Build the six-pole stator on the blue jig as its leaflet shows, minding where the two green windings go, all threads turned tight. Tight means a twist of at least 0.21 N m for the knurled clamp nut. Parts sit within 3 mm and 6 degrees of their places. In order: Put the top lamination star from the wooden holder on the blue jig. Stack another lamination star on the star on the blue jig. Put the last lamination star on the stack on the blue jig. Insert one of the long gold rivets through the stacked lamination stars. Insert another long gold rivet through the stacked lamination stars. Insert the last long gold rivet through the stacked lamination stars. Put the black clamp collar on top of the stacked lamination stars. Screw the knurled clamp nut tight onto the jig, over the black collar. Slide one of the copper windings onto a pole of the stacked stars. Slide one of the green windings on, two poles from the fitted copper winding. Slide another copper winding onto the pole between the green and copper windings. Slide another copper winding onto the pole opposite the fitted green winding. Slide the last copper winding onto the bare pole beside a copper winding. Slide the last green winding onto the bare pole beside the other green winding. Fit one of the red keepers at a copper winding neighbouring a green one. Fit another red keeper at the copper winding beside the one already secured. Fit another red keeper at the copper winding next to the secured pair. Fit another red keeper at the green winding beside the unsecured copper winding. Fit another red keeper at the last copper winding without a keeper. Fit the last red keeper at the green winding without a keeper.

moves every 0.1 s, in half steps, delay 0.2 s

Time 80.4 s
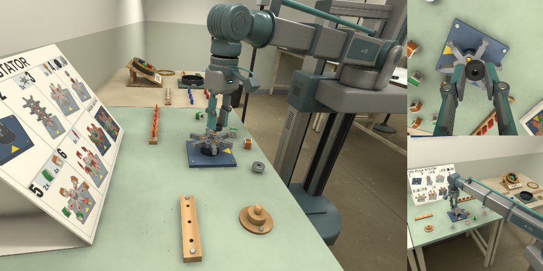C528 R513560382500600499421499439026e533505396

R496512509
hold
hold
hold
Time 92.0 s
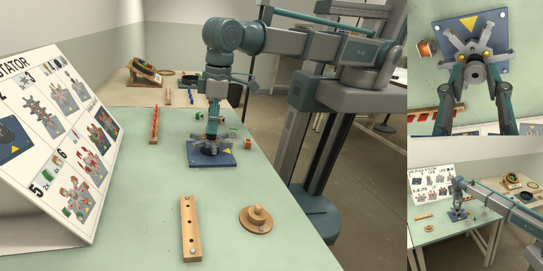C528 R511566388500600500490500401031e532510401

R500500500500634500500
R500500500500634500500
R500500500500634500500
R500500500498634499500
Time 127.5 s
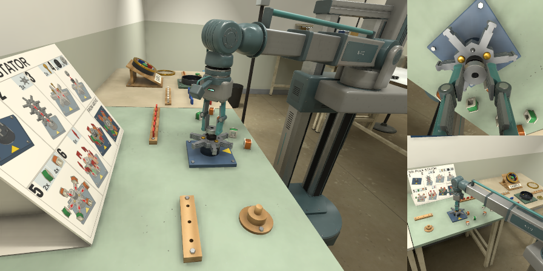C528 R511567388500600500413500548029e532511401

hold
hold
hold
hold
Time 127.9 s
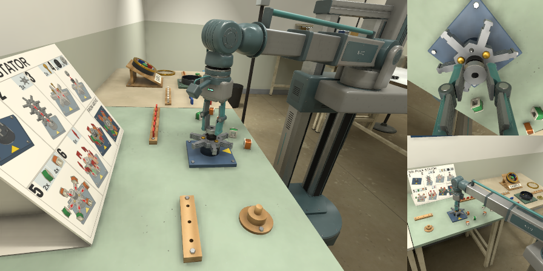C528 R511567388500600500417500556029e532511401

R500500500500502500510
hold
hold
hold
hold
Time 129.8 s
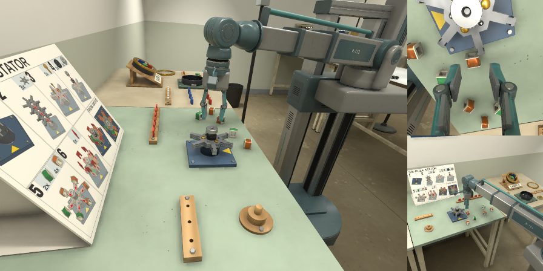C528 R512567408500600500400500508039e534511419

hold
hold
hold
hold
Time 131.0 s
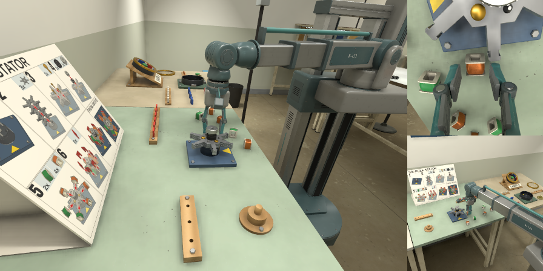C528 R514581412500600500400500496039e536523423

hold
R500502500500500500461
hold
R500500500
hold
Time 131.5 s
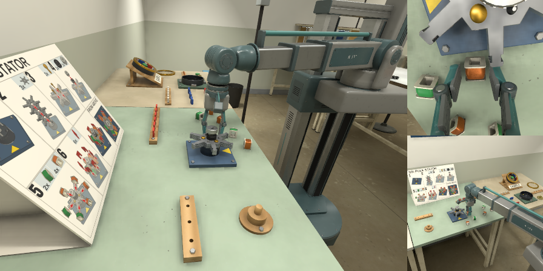C528 R514583412500600500400500496039e536525423

hold
hold
hold
hold
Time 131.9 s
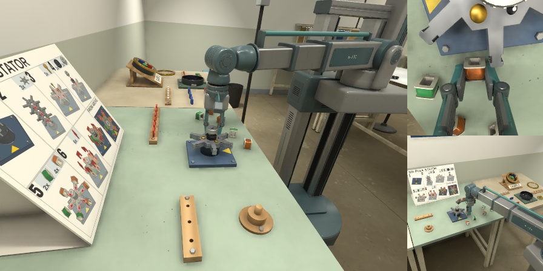C528 R514583412500600500400500496026e536525423

R500490500
R496476498
R485462493500494500500
R474454489500488500500
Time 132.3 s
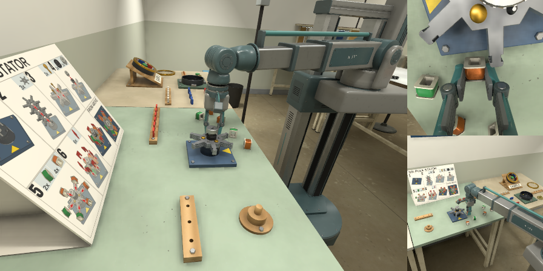C528 R514583412500600500400500496025e536525423

R471462487500486500500
R473476488500486500500
R482490492500490500500
hold
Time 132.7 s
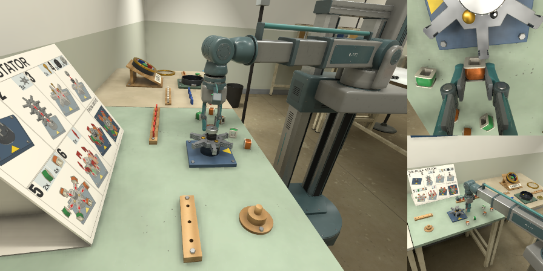C528 R510576411500600500400500491025e533519421

hold
hold
hold
R502500496
R501500492
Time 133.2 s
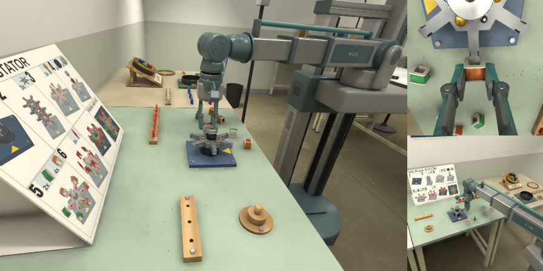C528 R508575410500600500401500487025e531518420

R502500490
R501500487
R501500487
R502500486
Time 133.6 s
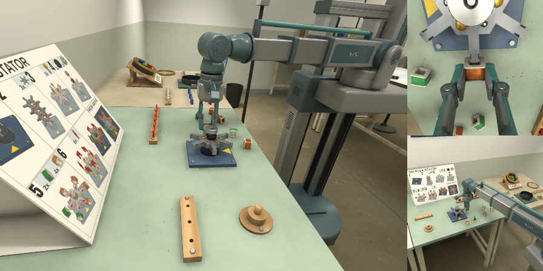C528 R508575409500600500401500487025e531518420

R502500486
R502500486
R502500486
R501500487
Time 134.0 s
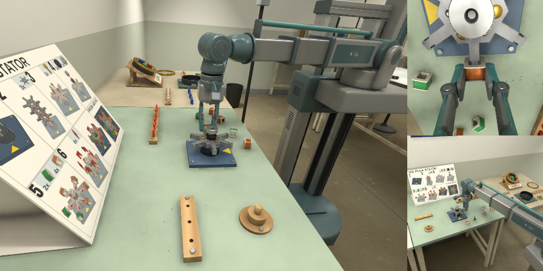C528 R509575406500600500401500487025e531518418

R501498487
R501498487
R502500486
R502500486
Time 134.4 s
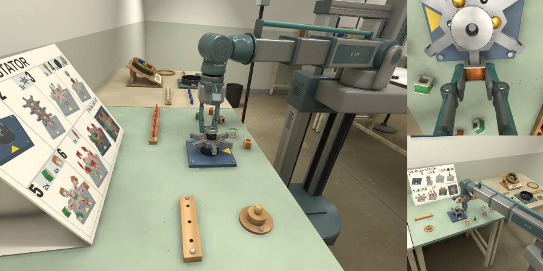C528 R509575404500600500401500487025e531518415

R502500486
R501500487
R503500488
R503500488
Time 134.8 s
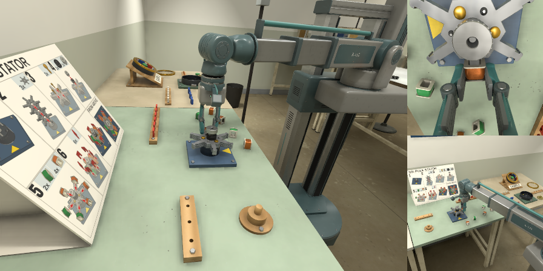C528 R509575401500600500401500487025e531518413

R502500490
hold
hold
R499500497499500502510
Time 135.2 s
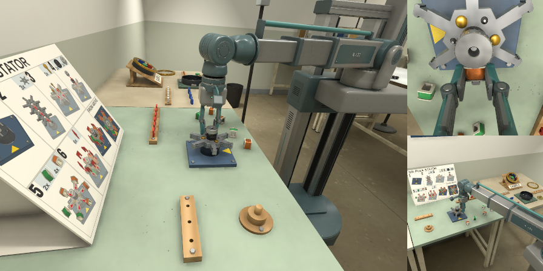C528 R509575400500600500401500487025e531518412

R499500497499500502506
hold
hold
hold
hold
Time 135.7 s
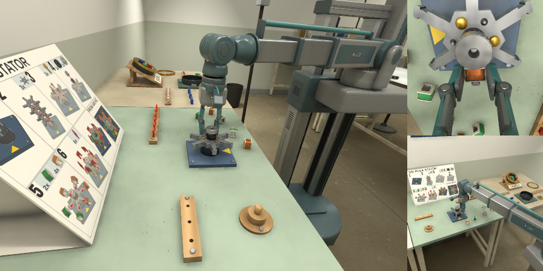C528 R509575399499600500401499487035e532518411

hold
hold
R502486501
R502470501
R502452501
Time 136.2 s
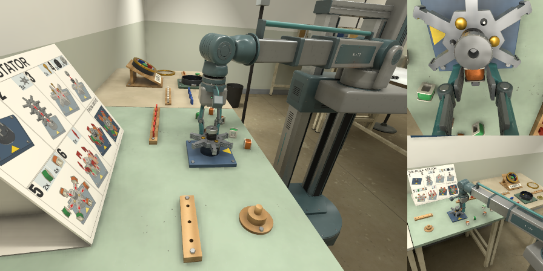C528 R509575399499600500401499487031e532518411

R505444504501502498500
R517456516501508498500
R534476531500514500509
R559504549500522500500
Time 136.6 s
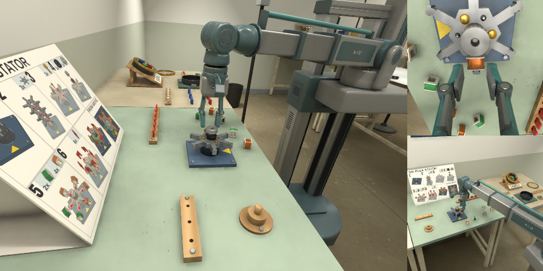C528 R510567400500600500401500488031e532512412

R577524563500526500500
R585536569500528500500
R582540567500528500500
R564534553501526498500
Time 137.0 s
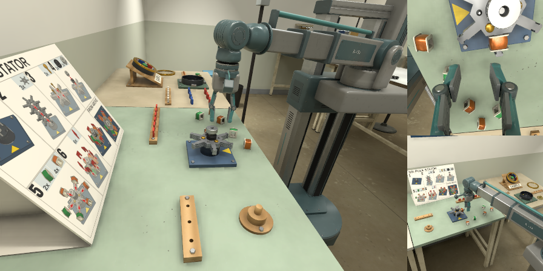C528 R520567408500600500400500500040e540511418

R544524538501520498500
R523514521
hold
R503502503500502500500
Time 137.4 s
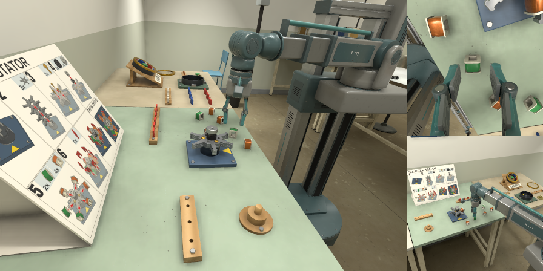C528 R531573417500600500401500514040e552516427

hold
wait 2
R501512498
R501526498
R500536500
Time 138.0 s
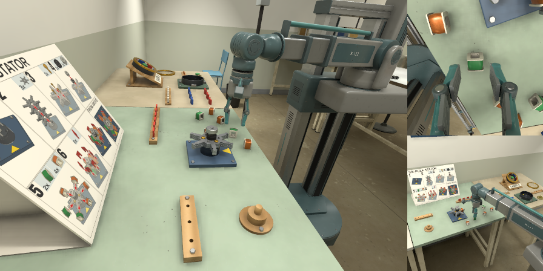C528 R531573418500600500401500516040e554517429

R500538500
R500538500
R500534500
R500522500
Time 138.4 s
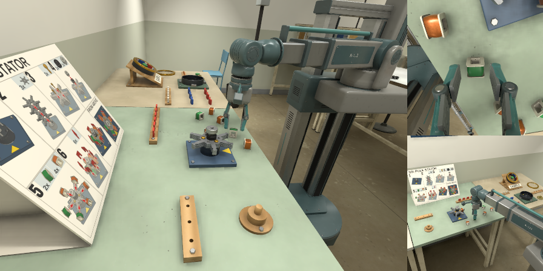C528 R531578417500600500401500516040e554521429

hold
R500504500
R500502500500500500460
hold
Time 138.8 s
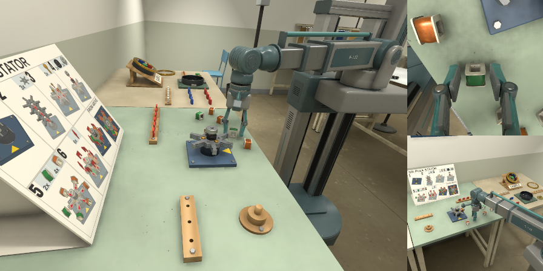C528 R531583417500600500401500516040e554525429

hold
hold
hold
hold
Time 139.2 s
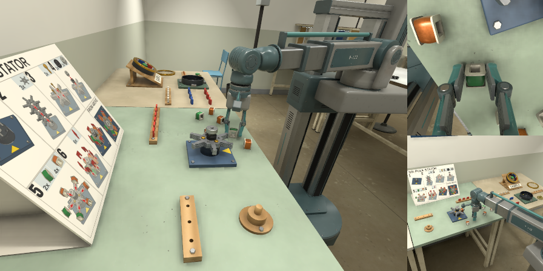C528 R531583417500600500401500516026e554525429

hold
hold
R500488500
R502472496500496500500
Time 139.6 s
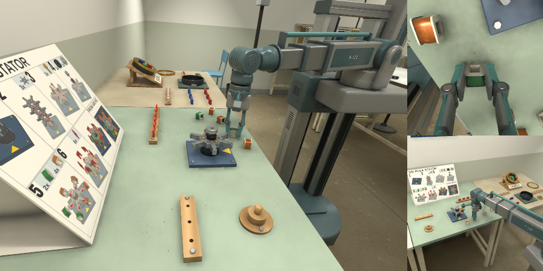C528 R531583417500600500401500516025e554525429

R507450484500486500500
R513434466500470500500
R520426445500446500500
R525428426500426500500
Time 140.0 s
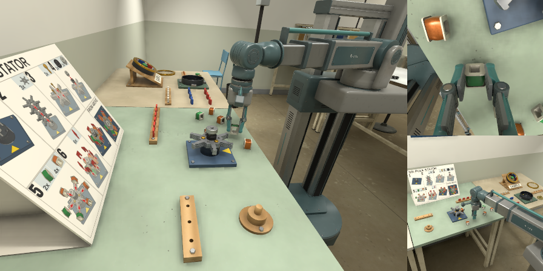C528 R532577416500600500401500511025e554522428

R526444409500412500500
R520466397500406500500
R510496390500404500500
R499518390500404500500
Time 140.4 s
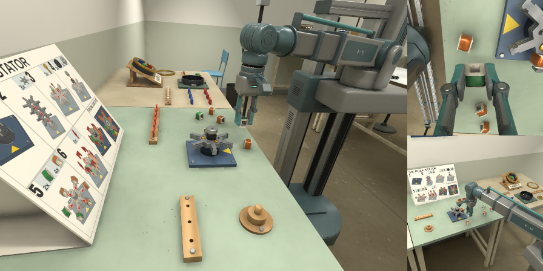C528 R535567405500600500403500475025e557512418

R486536399498408499500
R476546417498412499500
R472542446498430499500
R473530472500450500500
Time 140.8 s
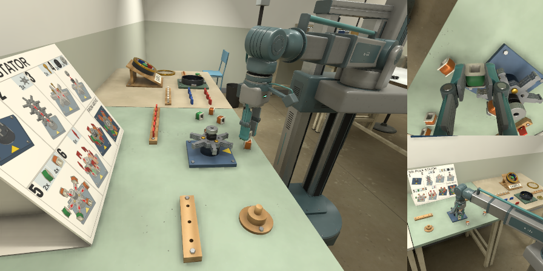C528 R535569385500600500437500423025e556513401

R482518492500472500500
hold
hold
hold
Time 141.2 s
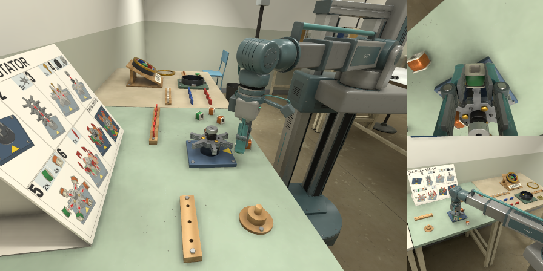C528 R531574380500600500460500408025e551518395

hold
R497500501
R495498502
R492498503
R489500504
R489500506
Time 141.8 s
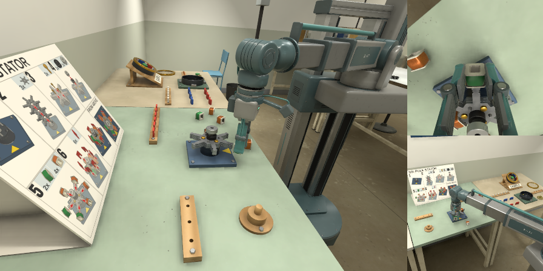C528 R531575380500600500462500408025e550518395

R489500506
R487500505
R488500503
R487500505
